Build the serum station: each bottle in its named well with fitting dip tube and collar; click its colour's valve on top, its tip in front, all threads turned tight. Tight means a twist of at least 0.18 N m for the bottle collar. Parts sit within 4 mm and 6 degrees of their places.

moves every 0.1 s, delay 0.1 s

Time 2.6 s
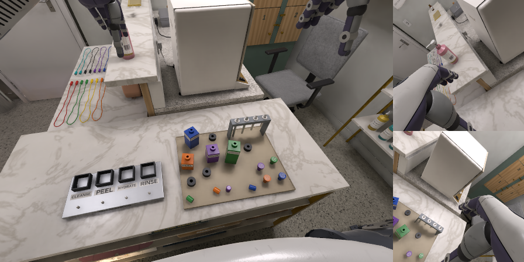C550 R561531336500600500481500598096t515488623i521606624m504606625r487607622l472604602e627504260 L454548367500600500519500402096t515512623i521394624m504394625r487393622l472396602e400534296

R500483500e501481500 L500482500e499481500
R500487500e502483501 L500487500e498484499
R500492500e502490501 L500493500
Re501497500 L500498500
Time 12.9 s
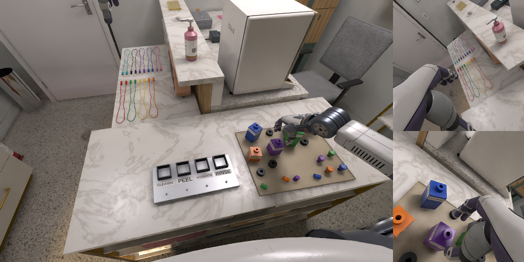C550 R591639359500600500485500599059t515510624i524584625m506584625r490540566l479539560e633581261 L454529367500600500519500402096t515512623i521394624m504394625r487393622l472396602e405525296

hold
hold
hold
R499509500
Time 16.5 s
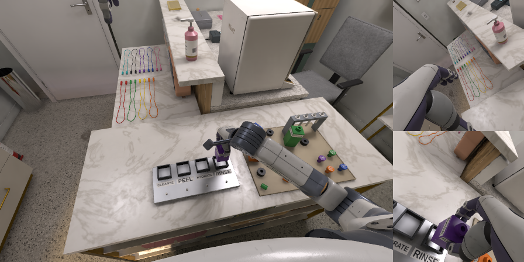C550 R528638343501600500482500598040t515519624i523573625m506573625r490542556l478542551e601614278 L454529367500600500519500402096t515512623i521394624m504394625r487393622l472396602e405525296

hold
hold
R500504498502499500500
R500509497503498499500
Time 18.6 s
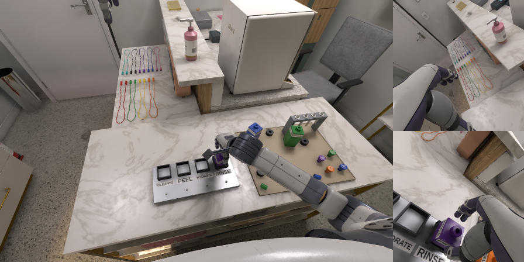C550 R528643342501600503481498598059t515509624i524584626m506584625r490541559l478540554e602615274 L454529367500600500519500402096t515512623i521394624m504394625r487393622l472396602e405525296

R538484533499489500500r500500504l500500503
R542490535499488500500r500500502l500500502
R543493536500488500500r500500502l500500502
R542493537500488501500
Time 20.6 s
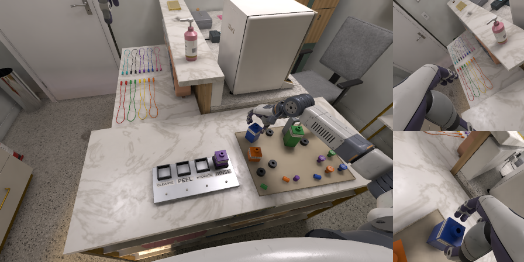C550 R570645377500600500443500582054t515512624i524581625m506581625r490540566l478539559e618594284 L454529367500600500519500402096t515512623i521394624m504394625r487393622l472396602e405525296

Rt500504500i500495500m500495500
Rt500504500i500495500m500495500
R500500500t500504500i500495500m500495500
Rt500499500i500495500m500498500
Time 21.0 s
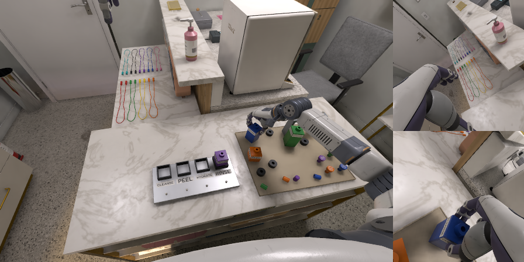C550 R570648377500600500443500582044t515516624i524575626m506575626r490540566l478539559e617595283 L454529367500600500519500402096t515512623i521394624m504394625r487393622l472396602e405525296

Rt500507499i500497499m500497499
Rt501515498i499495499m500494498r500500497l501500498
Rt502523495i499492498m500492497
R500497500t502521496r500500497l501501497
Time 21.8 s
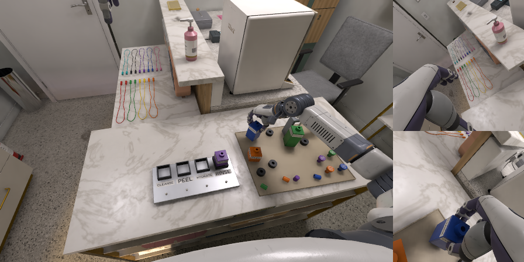C550 R569641377500600500441500580040t515519624i523573625m506573625r490540561l479540556e619591284 L454529367500600500519500402096t515512623i521394624m504394625r487393622l472396602e405525296

R468472485500483500500r500501497l500500498
R457484480500483500500
R452492477499484500500r500501497l500501498
R450493476499485500500
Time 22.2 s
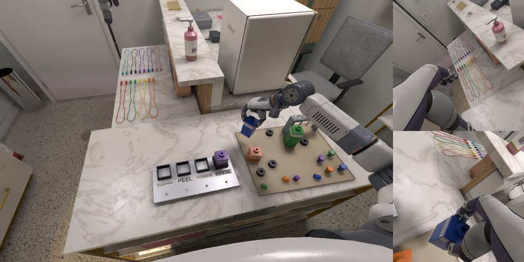C550 R557631371501600501425500566040t515518624i523573625m507573625r490541558l479540553e618591287 L454529367500600500519500402096t515512623i521394624m504394625r487393622l472396602e405525296

R450493477500486500500
R451494477500486501500r500501499l500501499
R451494477500485501500
R451494477500485500500
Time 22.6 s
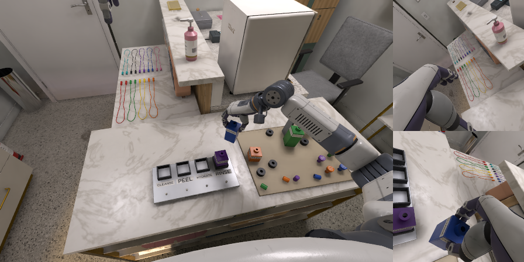C550 R537628362501600500413500549040t515518624i523573625m507573625r490542557l478541552e612594292 L454529367500600500519500402096t515512623i521394624m504394625r487393622l472396602e405525296

R450494476499485500500
R451494476499486500500
R451494476500486500500
R451494477500486500500
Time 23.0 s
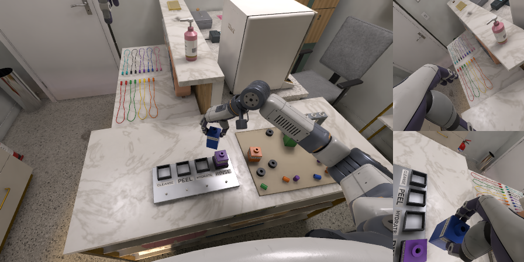C550 R517626352501600500405501530040t515518624i523573625m507573625r490542556l478542551e602598299 L454529367500600500519500402096t515512623i521394624m504394625r487393622l472396602e405525296

R451494477500485501500
R451494477500485501500
R452494477500486500500
R451494477500485500500
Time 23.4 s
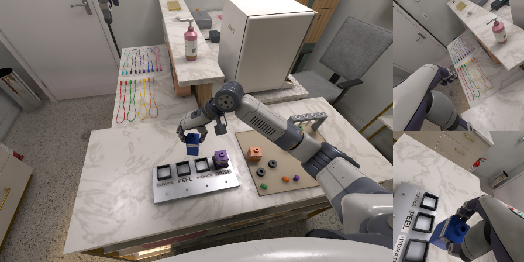C550 R496624343500600501400500509040t515518624i523573625m507573625r490542556l478542551e588601306 L454529367500600500519500402096t515512623i521394624m504394625r487393622l472396602e405525296

R451497477500485500500
R452502477499486500500
R461517481500489500500
R472531486500492501500
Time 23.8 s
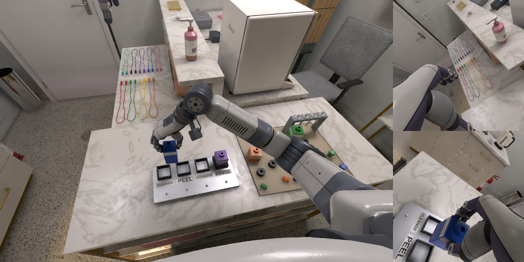C550 R476623334501600500401501488040t515518624i523573625m507573625r490542556l478542551e571602312 L454529367500600500519500402096t515512623i521394624m504394625r487393622l472396602e405525296

R486536492500495501500
R496529497
R500517500
hold
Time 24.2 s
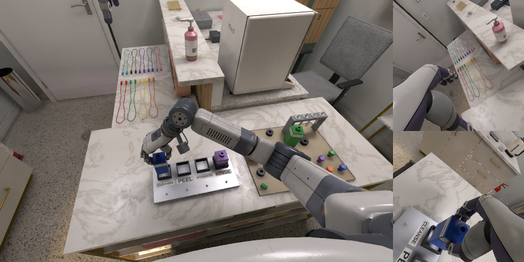C550 R468636330500600500402500480040t515518624i523573625m507573625r490542556l478542551e565607309 L454529367500600500519500402096t515512623i521394624m504394625r487393622l472396602e405525296

hold
hold
R501505500500503500500
R502510501499505500500
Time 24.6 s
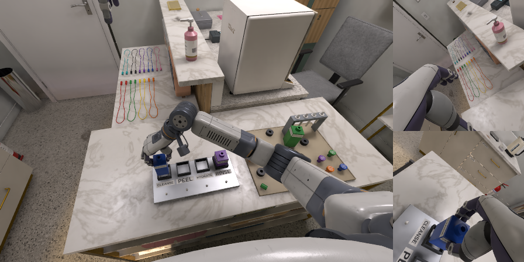C550 R468637330500600501402500481040t515518624i523573625m507573625r490542556l478542551e566607308 L454529367500600500519500402096t515512623i521394624m504394625r487393622l472396602e405525296

R501512501
R500512501
R500515500
R500517499
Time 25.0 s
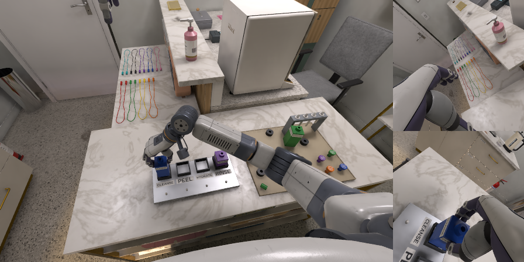C550 R469641330500600500401500485040t515518624i523573625m507573625r490542556l478542551e566609307 L454529367500600500519500402096t515512623i521394624m504394625r487393622l472396602e405525296

R500511500
R500504500
hold
hold
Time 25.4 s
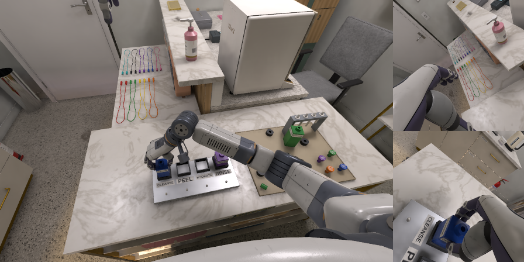C550 R469646330500600500401500485040t515518624i523573625m507573625r490542556l478542551e566610305 L454529367500600500519500402096t515512623i521394624m504394625r487393622l472396602e405525296

Rt501510498i500495499m500495499
R500500500500501500500t501500500i500499500m500499500
Rt500498500i500502500m500502500
R500498500500500500500t500497500i500504500m500504500
R500487500t500492500i500511500m500510500r500499502l500499501
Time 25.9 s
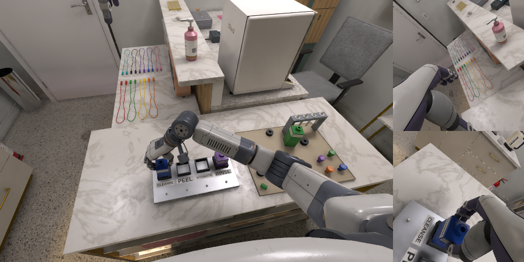C550 R469645330500600500401500485044t515516624i524575625m507575625r490542556l478542551e566610305 L454529367500600500519500402096t515512623i521394624m504394625r487393622l472396602e405525296

R500473500t500491500m500510500r500497503l501498505
R500459501t500495500i500506500m500506500r500499506l500499503
R500452500t500499500r500499504l501498503
R501448500r500500503l501498503
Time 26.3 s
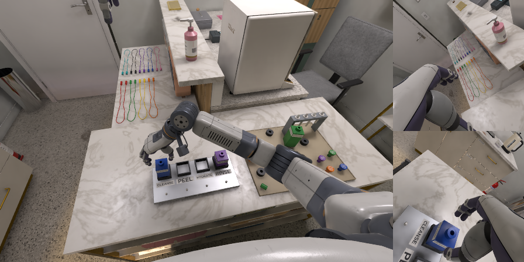C550 R469633330500600500401500485061t515508624i524584625m507585625r490540561l478540555e566607308 L454529367500600500519500402096t515512623i521394624m504394625r487393622l472396602e405525296

R505448501r500500502
R518456504500501500500r500500502l500500502
R532466507500502500500r500500502
R544486509499503500500r500500502l500500501
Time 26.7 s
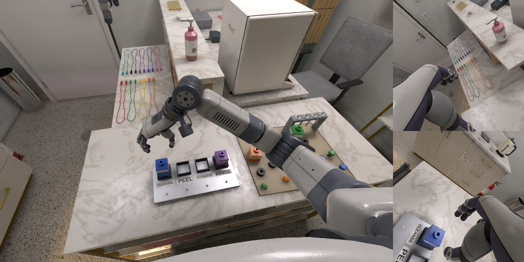C550 R474614331500600500401500486061t515509624i524584625m507585625r491540564l479538558e567600314 L454529367500600500519500402096t515512623i521394624m504394625r487393622l472396602e405525296

R549501511499503500500l500500501
R551512511500503499500r500500502l500500501
R550514511500503499500
R550515511500503500500
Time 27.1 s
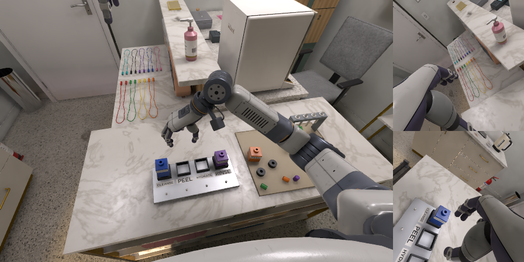C550 R493614335500600500400500490061t515509624i524584625m507585625r491540566l479539559e582599311 L454529367500600500519500402096t515512623i521394624m504394625r487393622l472396602e405525296

R549515511500503500500
R549515510500503500500
R550515510500503500500
R550515510500503499500
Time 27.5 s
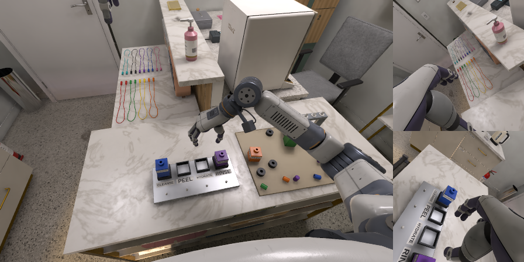C550 R517621340499600500400500495061t515509624i524584625m507585625r491540566l479539559e604597299 L454529367500600500519500402096t515512623i521394624m504394625r487393622l472396602e405525296

R550515511500504499500
R549515511500504500500
R550515511500503500500
R549515511500503500500
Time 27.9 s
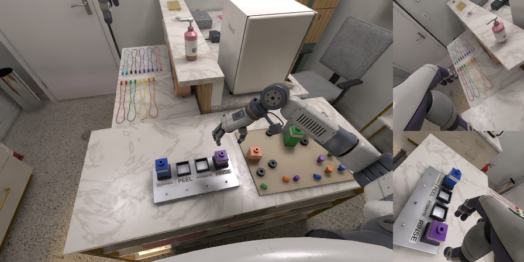C550 R537627344500600500400500500061t515509624i524584625m507585625r491540566l479539559e616592289 L454529367500600500519500402096t515512623i521394624m504394625r487393622l472396602e405525296

R550515511500503499500
R550516510500503499500
R548517510500503500500
R540526509500503500500
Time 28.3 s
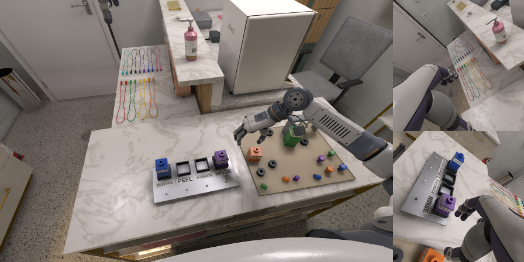C550 R555633348500600500400500504061t515509624i524584625m507585625r491540566l479539559e622588283 L454529367500600500519500402096t515512623i521394624m504394625r487393622l472396602e405525296

R529534506
R516534503
R505528501
R500516500
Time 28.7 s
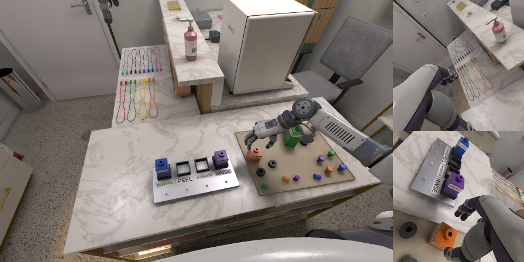C550 R566645350500600500400500506061t515509624i524584625m507585625r491540566l479539559e624588279 L454529367500600500519500402096t515512623i521394624m504394625r487393622l472396602e405525296

R499506500
hold
hold
R500508501
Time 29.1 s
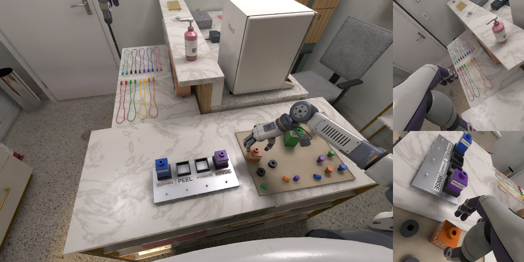C550 R566648350500600500400500506061t515509624i524584625m507585625r491540566l479539559e623590279 L454529367500600500519500402096t515512623i521394624m504394625r487393622l472396602e405525296

R500516502500499500500t500505500i500495500m500495500
R499520501
R499517500t500505500i500495500m500495500
R500511500t500504500i500495500m500495500
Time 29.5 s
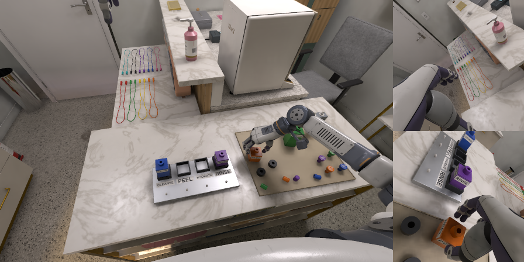C550 R566654350500600500400500505052t515513624i524580625m507580625r491540566l479539559e621593279 L454529367500600500519500402096t515512623i521394624m504394625r487393622l472396602e405525296

Rt500504500i500495500m500495500
Rt500504500i500495500m500495500
Rt500504500i500495500m500495500
Rt500499500i500499500m500498500
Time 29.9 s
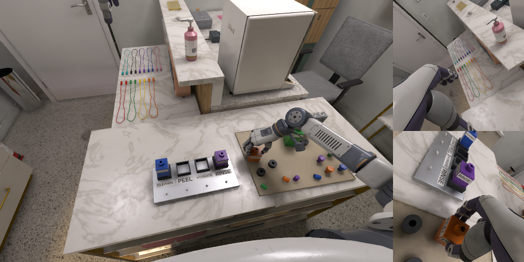C550 R566656350500600500400500505044t515516625i524575626m507575626r491540566l479539559e620594279 L454529367500600500519500402096t515512623i521394624m504394625r487393622l472396602e405525296

Rt500507499i500497499m500497499r500500499
Rt501516498i499494499m499494498r500500497l501501498
Rt502522496i499491498m499491497
R500498500r500500497l501501497
R500486500500501500500t501521496i499488498m500489497r500500497
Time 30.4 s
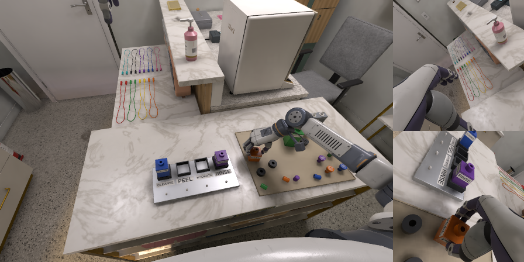C550 R566656350500600500400500505040t515518624i524574625m506574625r491540564l479540557e620594279 L454529367500600500519500402096t515512623i521394624m504394625r487393622l472396602e405525296

R500471500500503500500l500500498
R499457500500509500500r500500497l500500498
R496453499500514500500l500500498
R488458497500518500500i499490498r499500497l500501498
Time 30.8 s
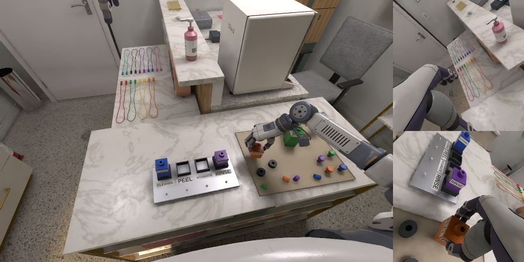C550 R565643350500600500401500514040t515518625i524573625m506573625r491540560l479540555e626587277 L454529367500600500519500402096t515512623i521394624m504394625r487393622l472396602e405525296

R478469495500519500500
R468480493499520500500t502521495r500501498l500501498
R461488493499520500500
R456494492500520501500
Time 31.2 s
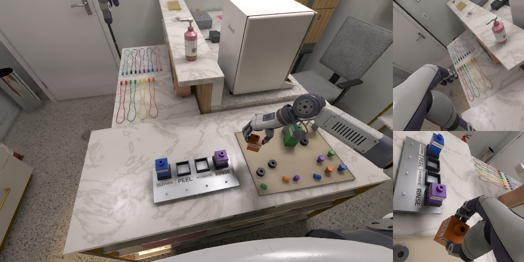C550 R558632349501600500407501536040t515518624i524573625m506573625r490540558l479541553e628583277 L454529367500600500519500402096t515512623i521394624m504394625r487393622l472396602e405525297

R454496491500520501500r499501499l500501499
R453497490500520500500
R453498490500520500500
R453498490500520500500r500501499
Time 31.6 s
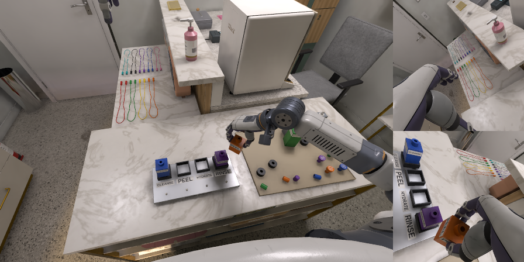C550 R537630345501600499423501564040t515518624i524573625m506573625r490541557l478542551e618595282 L454529367500600500519500402096t515512623i521394624m504394625r487393622l472396602e405525296

R453498491500520500500
R452497491501520500500
R453497491501519500500
R454497491500519500500
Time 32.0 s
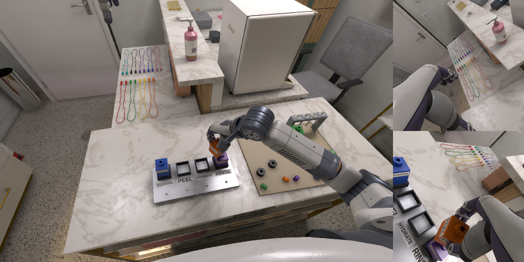C550 R517629341500600500444500583040t515518624i524573625m506573625r490542556l478542551e599609288 L454529367500600500519500402096t515512623i521394624m504394625r487393622l472396602e405525296

R454498491500520500500
R453504490500520500500
R454511490500519499500
R463525492500515499500
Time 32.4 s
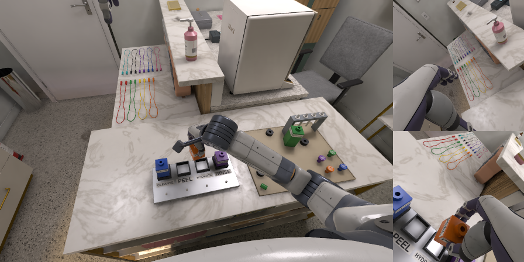C550 R498630337500600499469500595040t515518624i524573625m506573625r490542556l478542551e575619292 L454529367500600500519500402096t515512623i521394624m504394625r487393622l472396602e405525296

R474536495500511500500
R487538497
R496530498501502500500
R500518499
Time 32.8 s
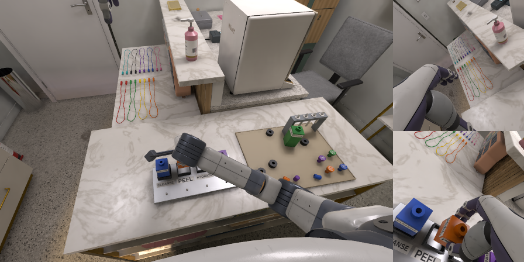C550 R488643335500600499482501598040t515518624i524573625m506573625r490542556l478542551e568623287 L454529367500600500519500402096t515512623i521394624m504394625r487393622l472396602e405525296

R501506500500500500500
hold
hold
R500504499500499501500
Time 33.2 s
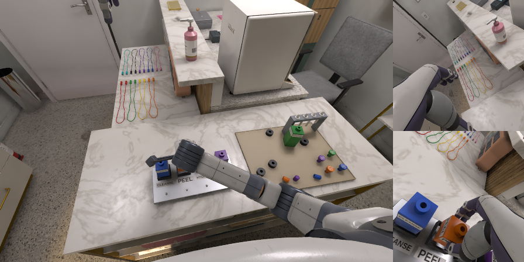C550 R488646335500600499482501598040t515518624i524573625m506573625r490542556l478542551e569623286 L454529367500600500519500402096t515512623i521394624m504394625r487393622l472396602e405525296

R501507498500498501500
R501510498
R501511499
R500514500
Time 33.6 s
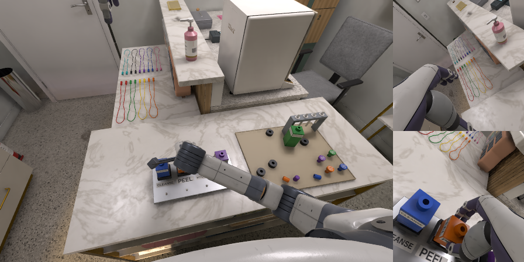C550 R488649335500600499480501598040t515518624i524573625m506573625r490542556l478542551e570624285 L454529367500600500519500402096t515512623i521394624m504394625r487393622l472396602e405525296

R500515500
R500511500
hold
hold
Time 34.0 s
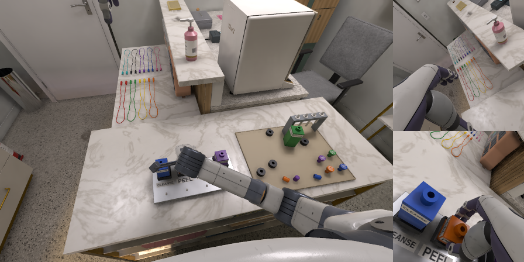C550 R489653335500600499480501598040t515518624i524573625m506573625r490542556l478542551e571624283 L454529367500600500519500402096t515512623i521394624m504394625r487393622l472396602e405525296

hold
Rt501516497i499492498m500493498r500501500
Rt500505499i500497499m500497499
R500500500t500499500i500501500m500501500r500499500
R500497500t500497500i500503500m500503500r500499500e501498504
R500485500t500496500i500505500m500505500e499496508
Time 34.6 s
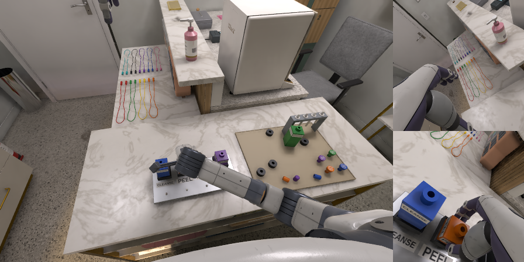C550 R489653335500600499480500598044t515515624i524575625m507575625r490542556l478542551e571624284 L454529367500600500519500402096t515512623i521394624m504394625r487393622l472396602e405525296

R500470500t500491500i500511500m500511500r500500503l501498502
R501456500500505500500t500494500i500509500m500509500r500499504l500499503
R507451502500509500500i500505500m500505500r500499507l501498506
R524460505500510500500l500499504
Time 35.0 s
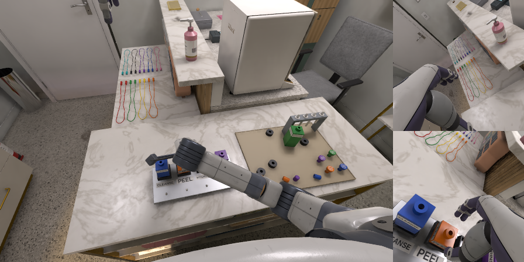C550 R489640335499600500485500599061t515509624i524584625m507584625r490541560l478541553e569623287 L454529367500600500519500402096t515512623i521394624m504394625r487393622l472396602e405525296

R542475508500508500500r500500504e524493504
R554487510500506499500r500500502l500500502e540492498
R557492511500505500500t500501500r500500502e545491493
R557495511500504500500l500500502
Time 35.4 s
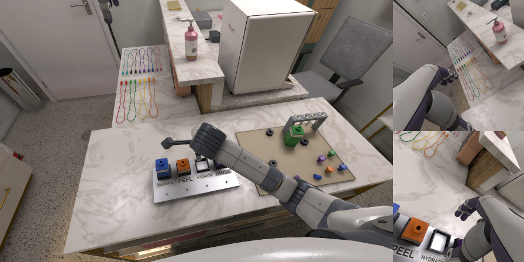C550 R506630338500600500495500600061t515509624i524585625m507585625r490540565l478539558e576620289 L454529367500600500519500402096t515512623i521394624m504394625r487393622l472396602e405525296

R556495511500504500500
R555494511500504499500
R555494511500504499500
R556495511500503499500
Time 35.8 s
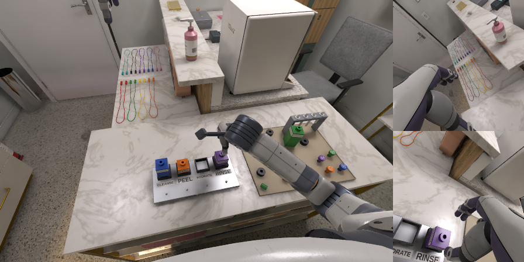C550 R529628342500600500501500600060t515509624i524585625m507584625r490540566l478539559e595616283 L454529367500600500519500402096t515512623i521394624m504394625r487393622l472396602e405525296

R556495511500503500500e544474481
R556495511500504500500
R556494511500504500500
R555494511500504500500
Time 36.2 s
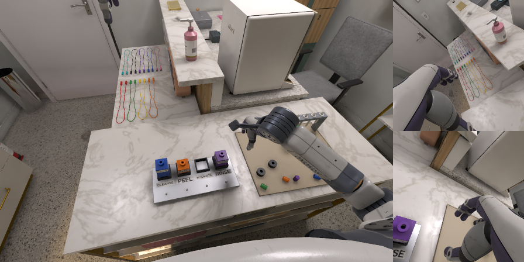C550 R555626347499600500506500600060t515509624i524585625m507584625r490540566l478539559e616603272 L454529367500600500519500402096t515512623i521394624m504394625r487393622l472396602e405525296

R555494511500504500500
R555495511500504500500
R556495511500503499500
R556494511500503499500
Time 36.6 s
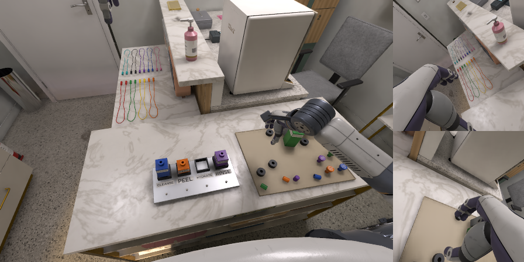C550 R578623351499600500511500599060t515509624i524585625m507584625r490540566l478539559e628591263 L454529367500600500519500402096t515512623i521394624m504394625r487393622l472396602e405525296

R555495510500504500500
R555497510501504500500
R554501510501504500500
R546516509500503499500
